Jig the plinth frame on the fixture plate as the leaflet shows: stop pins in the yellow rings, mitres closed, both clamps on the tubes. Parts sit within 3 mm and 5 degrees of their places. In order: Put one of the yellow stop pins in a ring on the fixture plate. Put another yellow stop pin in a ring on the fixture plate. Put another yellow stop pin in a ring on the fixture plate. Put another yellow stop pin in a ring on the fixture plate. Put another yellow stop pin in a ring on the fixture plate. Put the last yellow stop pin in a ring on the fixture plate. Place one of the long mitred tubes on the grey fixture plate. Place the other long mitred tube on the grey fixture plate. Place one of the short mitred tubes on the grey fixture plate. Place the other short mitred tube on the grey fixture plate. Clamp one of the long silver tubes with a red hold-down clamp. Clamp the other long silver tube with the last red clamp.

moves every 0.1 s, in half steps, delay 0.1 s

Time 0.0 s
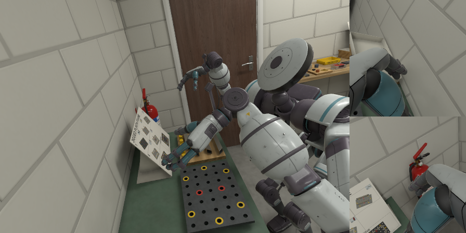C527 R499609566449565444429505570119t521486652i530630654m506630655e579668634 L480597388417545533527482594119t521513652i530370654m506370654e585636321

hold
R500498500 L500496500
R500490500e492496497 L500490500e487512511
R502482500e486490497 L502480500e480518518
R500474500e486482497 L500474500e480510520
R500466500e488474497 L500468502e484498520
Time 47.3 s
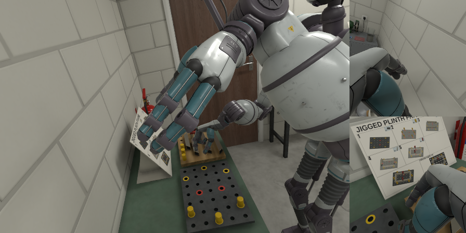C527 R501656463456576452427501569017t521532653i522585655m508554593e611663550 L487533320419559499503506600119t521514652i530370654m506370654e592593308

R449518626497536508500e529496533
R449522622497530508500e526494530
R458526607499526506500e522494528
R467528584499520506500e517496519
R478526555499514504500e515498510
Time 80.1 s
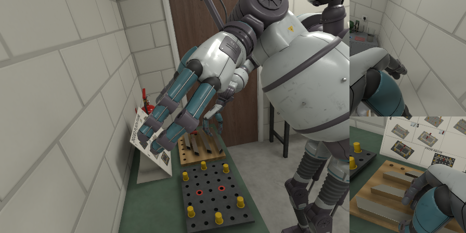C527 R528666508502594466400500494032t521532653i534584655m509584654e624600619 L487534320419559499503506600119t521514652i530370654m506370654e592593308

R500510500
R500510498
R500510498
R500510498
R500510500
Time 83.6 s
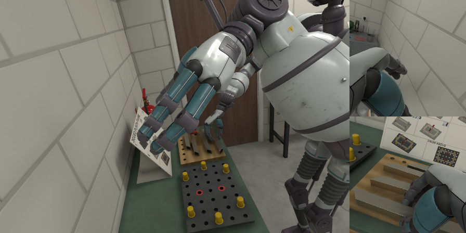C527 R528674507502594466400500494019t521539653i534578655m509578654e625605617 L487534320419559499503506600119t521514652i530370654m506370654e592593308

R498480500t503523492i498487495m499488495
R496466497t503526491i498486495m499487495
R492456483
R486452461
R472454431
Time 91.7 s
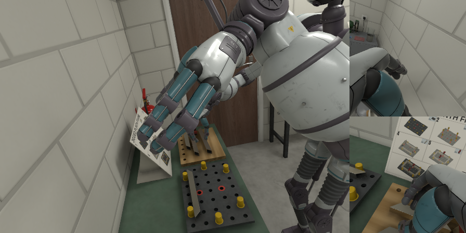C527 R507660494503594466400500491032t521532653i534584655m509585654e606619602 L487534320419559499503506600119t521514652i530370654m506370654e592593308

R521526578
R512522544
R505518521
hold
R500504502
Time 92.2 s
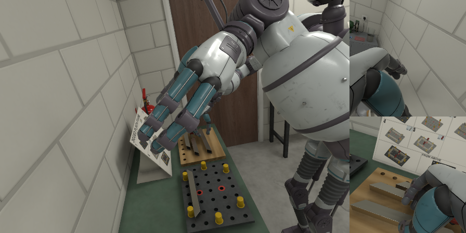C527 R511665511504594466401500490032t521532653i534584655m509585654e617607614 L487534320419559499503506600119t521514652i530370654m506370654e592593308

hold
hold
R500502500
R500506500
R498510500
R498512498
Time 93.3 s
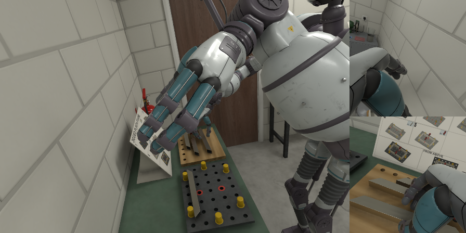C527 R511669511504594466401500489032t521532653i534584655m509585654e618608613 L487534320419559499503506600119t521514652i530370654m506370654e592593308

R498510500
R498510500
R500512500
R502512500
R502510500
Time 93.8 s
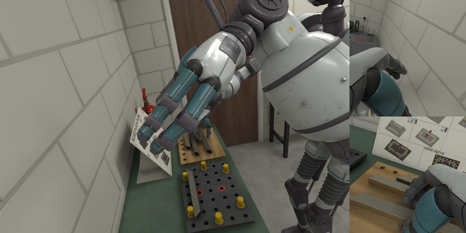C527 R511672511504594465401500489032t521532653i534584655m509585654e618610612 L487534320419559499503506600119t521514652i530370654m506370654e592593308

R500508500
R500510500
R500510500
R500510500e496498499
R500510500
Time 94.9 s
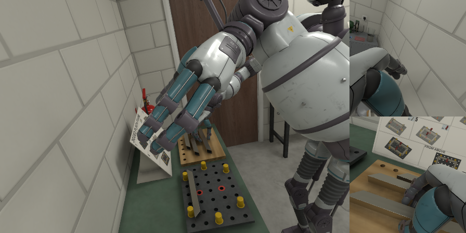C527 R511674511504594466401500489032t521532653i534584655m509583654e618610612 L487534320419559499503506600119t521514652i530370654m506370654e592593308

Rt500502500i500497500m500498500
Rt500504500i500494500m500495500
R500502500t500504500m500495500
Rt500504500i500494500m500495500
Rt500504500i500499500m500499500
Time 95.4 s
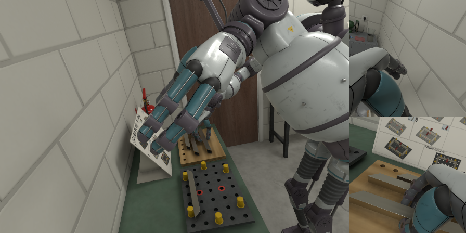C527 R511674511504594466401500489024t522535653i534580655m509580655e618610612 L487534320419559499503506600119t521514652i530370654m506370654e592593308

Rt500501500i500498500m500499500
Rt501511497i499493498m499494498
Rt502520494i498487496m499489496
R500500500t502526491i498485495m499486494
R500496500
R500488500i498485495m499487495
R500476500t502519494i498488496m499489496
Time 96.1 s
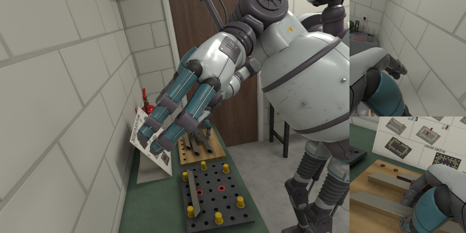C527 R511674511504594466401500489019t521538653i534577655m509578654e618610612 L487534320419559499503506600119t521514652i530370654m506370654e592593308

R499464494t503522493i498487496m499488496
R502454476t503525492i497486496m499487495
R505452452t503527491i497485495m499486494
R508458422
R507466398502502500500m499487494
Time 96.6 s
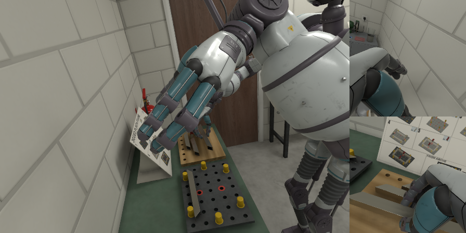C527 R512664504504594465401500489019t521538653i533577655m509577655e615610612 L487534320419559499503506600119t521514652i530370654m506370654e592593308

R510474378
R512480368500502500500
R514486365
R514488365500502500500
R514490367e438568389
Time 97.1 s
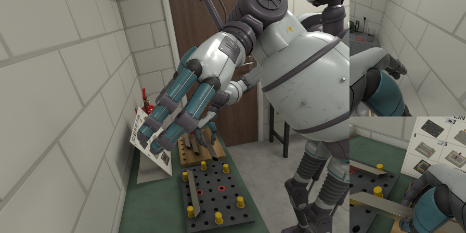C527 R515659471504594466400500491019t521538653i533577655m509577654e601631591 L487534320419559499502506600119t521514652i530370654m506370654e592593308

R514494367e442558386
R514500367500502500500e447552381
R514502367e454546378
R514508369e462542379
R513510376500502502500e469534384
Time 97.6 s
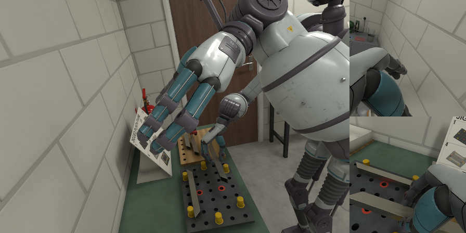C527 R518659436503594466400501493019t521538653i533577655m509577654e586646560 L487534320419559499502506600119t521514652i530370654m506370654e592593308

R512520395e480526404
R510526419
R505528450
R504526474
R501518492
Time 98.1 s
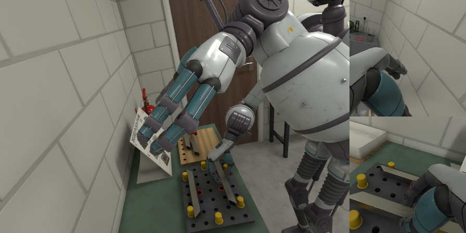C527 R520665413503594466400501494019t521538653i533577655m509577654e582653537 L487534319419559499503506600119t521514652i530370654m506370654e592593308

R502512500
R502506502500500500500
hold
hold
hold
R504502501
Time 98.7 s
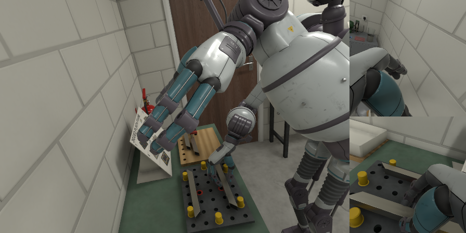C527 R520668413502594466400500494019t521538653i533577655m509577654e583654536 L487534320419559499503506600119t521514652i530370654m506370654e592593308

R506504501
R506506501
R506506501498502498500
R508506501
R508504501
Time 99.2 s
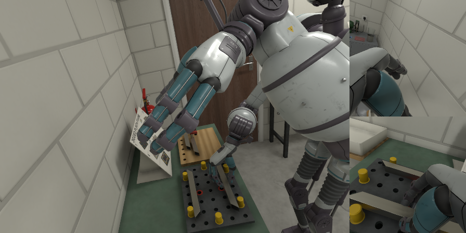C527 R522670413503594465400501495019t521538653i533577655m509577654e585655536 L487534320419559499503506600119t521514652i530370654m506370654e592593308

R506504501
R504506501
R504508501
R502506500
hold
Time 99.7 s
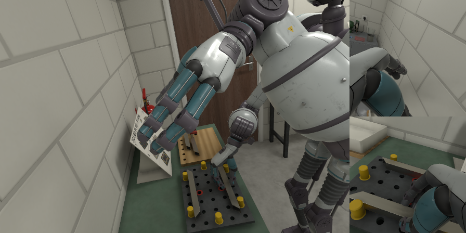C527 R523672413503594465400501495019t521538653i533577655m509577654e587656537 L487534320419559499503506600119t521514652i530370654m506370654e592593308

R500502500
hold
hold
R500498500
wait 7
R500500500t503523493i499488496m499489496
Rt501510497i500495498m500495498
R500502500t500499500i499500500m501500500
Ri499501500m500501500
hold
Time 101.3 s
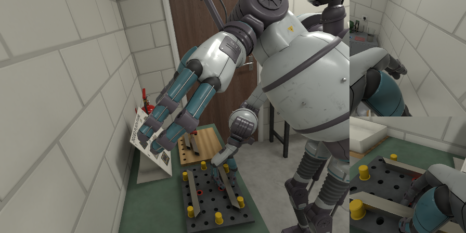C527 R523672413503594465400501495022t521536653i533578655m509578654e587656537 L487534320419559499503506600119t521514652i530370654m506370654e592593308

Rt500500499i500501500m499501500
Rt500498500i500502500m500502500
Rt500495500i500507500m500506500
Ri500506499m500507500
Rt500498500i501503499m500507500
Ri501500500m500505501
Rm500504501
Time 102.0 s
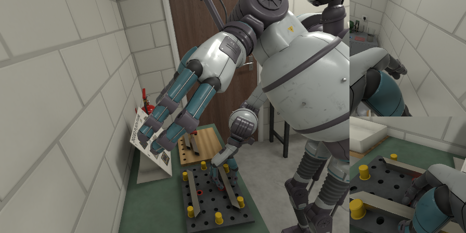C527 R523672413503594465400501495033t521531653i533585654m509584654e587656537 L487534320419559499503506600119t521514652i530370654m506370654e592593308

R500500500
R500496500m500502501
R500490502
R497478504m500499501
R497466508m500497500
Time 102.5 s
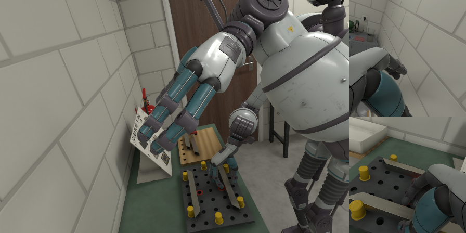C527 R523670413503594465400501495034t521531653i534584655m509587655e587656537 L487534320419559499503506600119t521514652i530370654m506370654e592593308

R494458523
R487456545502500500500
R479464574e489474559
R472474595502500500500e496468580
R465484614504500501500e508464596
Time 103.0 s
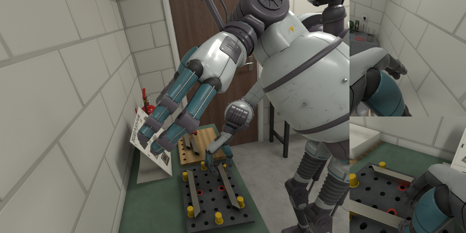C527 R520660425502594466400501495033t521531653i534584655m509585655e584652543 L487534319419559499503505600119t521514652i530370654m506370654e592593308

R461488624e517458602
R461492628504500499500e523454605
R461498628504500499500e527452601
R461500628504500501500e532450598
R460502630504500501500e536446594
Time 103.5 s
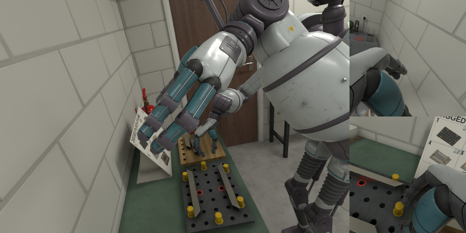C527 R510658458502595469400501495033t521531653i534584655m509585655e588641570 L487534320419559499503506600119t521514652i530370654m506370654e592593308

R460506630504500501500e537444589
R461508628504500501500e538442583
R463514622504500501500
R464516616504500501500
R472522595
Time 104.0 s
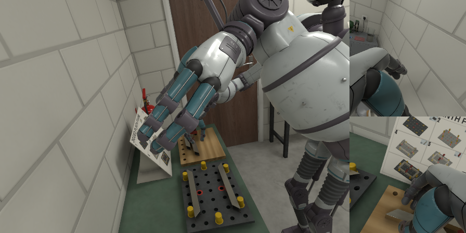C527 R499660492502596473400500494033t521531653i534584655m509585655e598626593 L487534320419559499503506600119t521514652i530370654m506370654e592593308

R479524572
R488522543
R493516519
R499510506
hold
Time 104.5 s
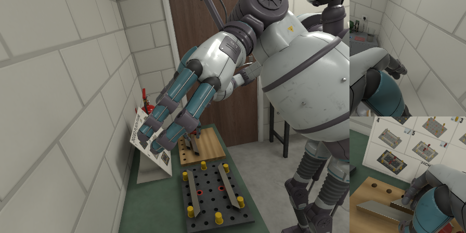C527 R495665506502596474400500494033t521531653i534584655m509585655e604621601 L487534320419559499503506600119t521514652i530370654m506370654e592593308

hold
R504506499502496500500
R508514499502494500500
R506518499
R502516500
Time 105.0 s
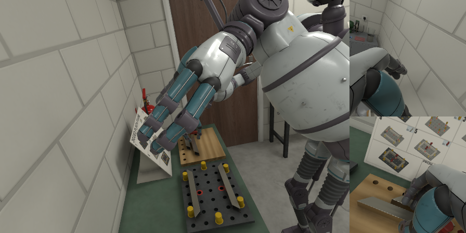C527 R496667506502597475400500492033t521531653i534584655m509585655e605620601 L487534320419559499503506600119t521514652i530370654m506370654e592593308

R502514500
R502512500
R510508500500508500500
R518506499500516500500
R523506497500520500500
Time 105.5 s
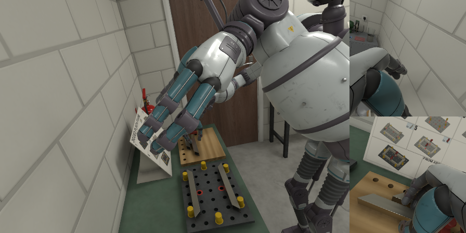C527 R497669506501597474400500496033t521531653i534584655m509585654e606622601 L487534320419559499503506600119t521514652i530370654m506370654e592593308

R521504495500520500500m500499500
R519502495500520500500
R517500496500518500500e507512493
R507496497502512498500e499506496
R496494497
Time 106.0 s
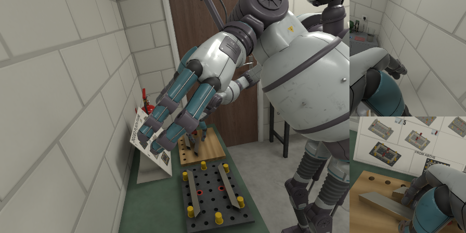C527 R502670505496597474401499513033t521531653i534584655m509585655e610626600 L487534320419559499503506600119t521514652i530370654m506370654e592593308

R492496499m500499500
R496500499500500500500
hold
hold
Rm500501500
R500500502498508500500
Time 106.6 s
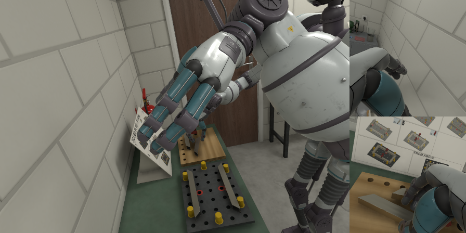C527 R501669505496597475401500514032t521531653i534584655m509584654e609627599 L487534320419559499503506600119t521514652i530370654m506370654e592593308

R499498504498514500500
R500504502
R502508498
R502512498
R504510499
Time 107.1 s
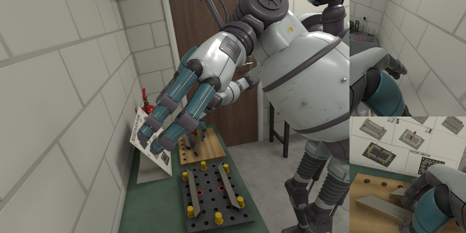C527 R501670505495597474402500520033t521531653i534584655m509585655e610628597 L487534320419559499503506600119t521514652i530370654m506370654e592593308

R504510499
R504510499
R504510501
R502510500
R500508500
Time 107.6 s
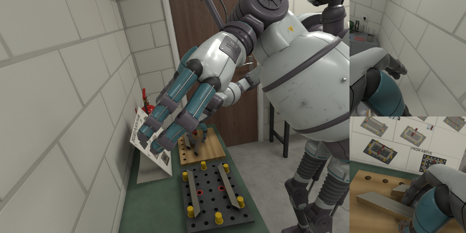C527 R502672505495597474402500520033t521531653i534584655m509585655e611629597 L487534320419559499503506600119t521514652i530370654m506370654e592593308

R500508500
R502510500
R502510500
R500500500
hold
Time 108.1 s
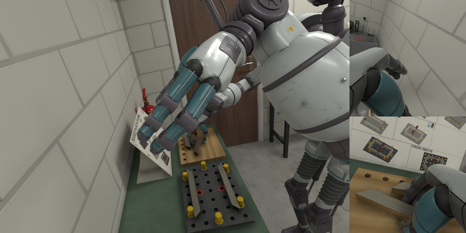C527 R502674505494597474402500520033t521531653i534584655m509585654e611630597 L487534320419559499503506600119t521514652i530370654m506370654e592593308

Rm500499500
hold
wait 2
Ri500499499
R500498500t500503500i500495500m500496500
Rt500504500m500495500
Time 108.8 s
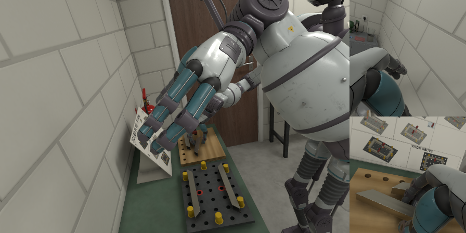C527 R502674505495597474402500520033t521531653i534584655m509584654e611630597 L487534320419559499503506600119t521514652i530370654m506370654e592593308

Rt500504500i500501500m500495500
Rt500504500m500495500
Rt500503500m500495500
Rt500503500m500501500
Rt501512497i499493499m499494497
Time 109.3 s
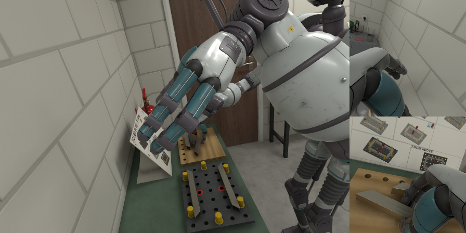C527 R502674505495597474402500520025t521536653i534584654m509578655e611630597 L487534320419559499503506600119t521514652i530370654m506370654e592593308

Rt503525491i498486496m499488494
R500500500500502500500t504535486i498482495m499481492
Ri498484495m499481492
Ri498484495m499480492
hold
R500498500
R500496500
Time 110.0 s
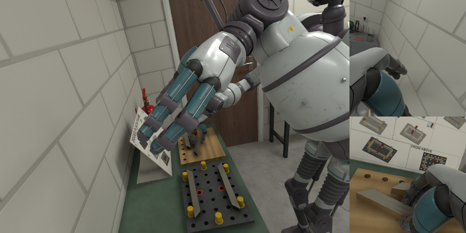C527 R502674505494597475402500521019t522540652i534580654m510578655e611630597 L487534320419559499503506600119t521514652i530370654m506370654e592593308

R500490500
R500478500
R500466498500498500500
R500456490500490500500
R497450479498480500500
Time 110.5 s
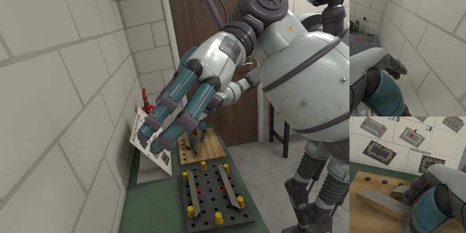C527 R502670505495597475402500520019t522540652i534580654m510578655e610629597 L487534320419559499503506600119t521514652i530370654m506370654e592593308

R493452465498468500500
R491458450500458500500
R491464440500450500500
R489468436498444500500
R490474434496442499500
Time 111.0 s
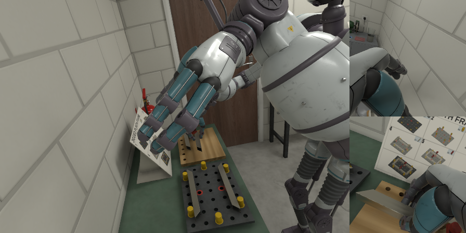C527 R501659494503597475401500489019t522540652i534580654m510578655e601624597 L487534320419559499503506600119t521514652i530370654m506370654e592593308

R489476436496442499500
R491480436498442500500
R492484434498442500500
R490488434498442500500
R489490436498442500500
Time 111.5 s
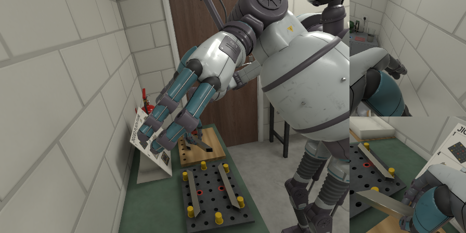C527 R499653477515597480420500440019t522540652i534580654m510578655e585621589 L487534320419559499502506600119t521514652i530370654m506370654e592593308

R492492434498442500500
R492496434498442500500
R492498434498442498500
R492500434500444498500
R493502428500444500500
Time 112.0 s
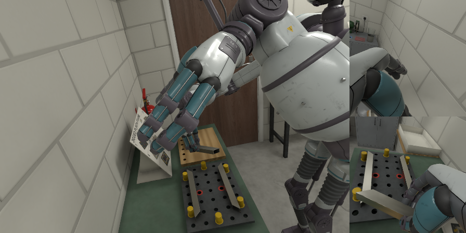C527 R497652460524597490463500407019t522540652i534580654m510578655e567621571 L487534320419559499502506600119t521514652i530370654m506370654e592593308

R493510424500444500500
R493518428500452500500
R493526438500460498500
R496530459500474500500
R500528476500484500500
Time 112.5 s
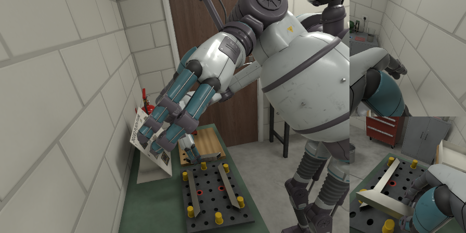C527 R496657442526596502509499400019t522540652i534579654m510578655e552620545 L487534319419559499502506600119t521514652i530370654m506370654e592593308

R501522492
R500514498
R500508500
Rt502533486m497480490
hold
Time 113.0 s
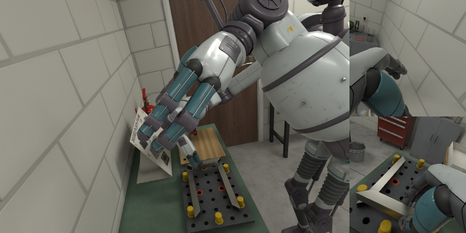C527 R495662439526596504516499401019t522540652i534580654m510578655e551621540 L487534320419559499503506600119t521514652i530370654m506370654e592593308

hold
R500498502
R499500504
R499502506498502500500
R499504508498504500500
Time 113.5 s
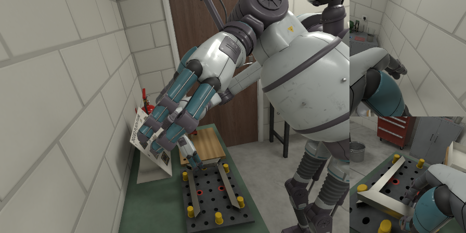C527 R495662440526597504516499401019t521540652i533580654m508577654e551621540 L487534320419559499503506600119t521514652i530370654m506370654e592593308

R499504508
R499502508498502498500e500496510
R499502508498502498500
R499504508
R499506504500502500500
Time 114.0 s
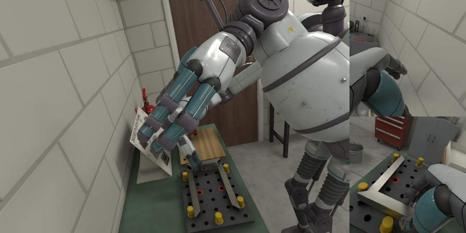C527 R495663442527596502514498401019t521540652i533580654m508577654e552621543 L487534320419559499503506600119t521514652i530370654m506370654e592593308

R500508502
R500508500
R500506500
R500506500
R500506500
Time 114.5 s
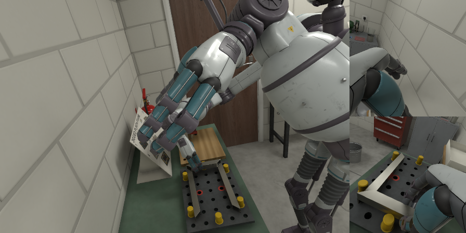C527 R495665442527596501513498401019t521540652i533580654m508577654e553622543 L487534320419559499503506600119t521514652i530370654m506370654e592593308

R500508500
R500506500
R502506500
R500508500
R500508500
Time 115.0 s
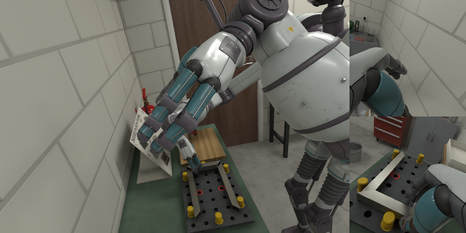C527 R495667442526596501513498401019t521540652i533580654m508577654e553623543 L487534320419559499503506600119t521514652i530370654m506370654e592593308

R500508498t502533487m500481491
R500508498
R500508500
R500508500
R500508500
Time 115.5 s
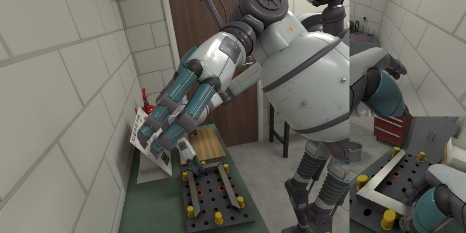C527 R495670442527596501513498401019t521539652i533579654m510578654e554624542 L487534320419559499503506600119t521514652i530370654m506370654e592593308

R500508500
R500504500
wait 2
Rt500517495i499492498m499490496
Rt501500500i500499500m500499500
Rt500499500i500501500m500501500
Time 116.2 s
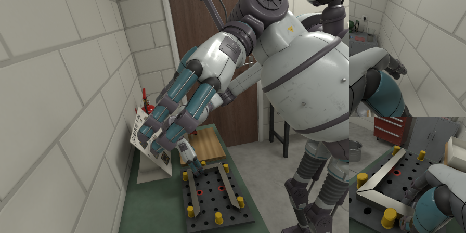C527 R495672442527596501513498401020t521539653i533580654m510578654e554624542 L487534320419559499503506600119t521514652i530370654m506370654e592593308

hold
Rt500500499i500501500m500501500
Ri500501500m500501500
Rt500497500i500505500m500504500
Rt500496500m500504500
Rt500497500i500502500m500504500
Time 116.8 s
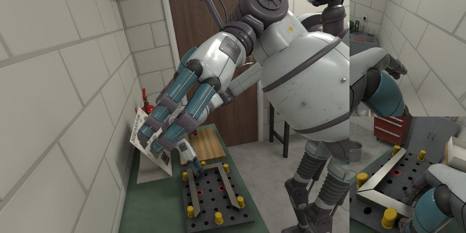C527 R495672442527596501513498401027t521535652i534584654m510582654e554624542 L487534320419559499503506600119t521514652i530370654m506370654e592593308

Rt500499500i500499500m500501500
Rt500499500m500501500
R500498500t500499501
R500494500m499500500
R498490500
R498480502
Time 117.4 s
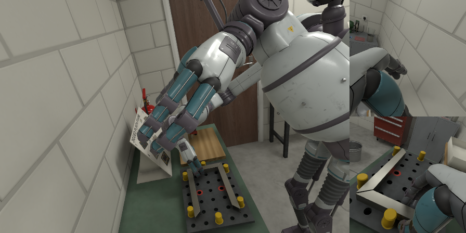C527 R495671442527596501513498401032t521532653i534584654m509584655e554624542 L487534320419559499503506600119t521514652i530370654m506370654e592593308

R498468502500498500500
R494458511500492500500
R492456525500482500500
R489462543500470500500
R489472559500456500500
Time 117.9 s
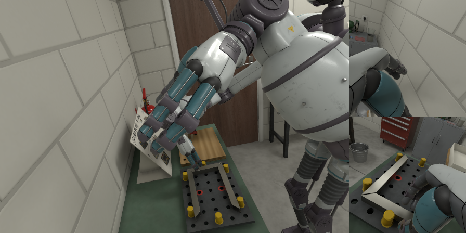C527 R494661446526597503522498402031t521532653i534584654m509584655e552620542 L487534320419559499503506600119t521514652i530370654m506370654e592593308

R489484571502448498500
R488488577502444498500
R490492579502440498500e470446498
R490494579504440501500e464422509
R488496579504440501500e464412513
